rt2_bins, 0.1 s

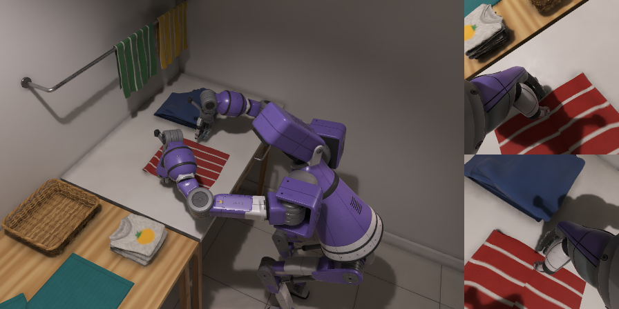R 648 -145 874, 13 52 -84, 7 -85 -52, 25, tips 15 27 124, 21 67 125, 4 67 125, -12 67 122. L 650 121 873, 12 -52 -84, -7 -85 52, 25, tips 14 -27 124, 21 -67 125, 4 -67 125, -13 -67 122. Base. Camera -8 1027 2032, 27 -67 -69, -90 -42 5

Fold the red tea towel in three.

0 131 128 133 124 128 128 181 128 127 128 128 128 128 128 129 128 128 129 128 131 128 133 132 127 129 182 128 129 128 128 127 128 128 127 128 128 127 128 128 128 128
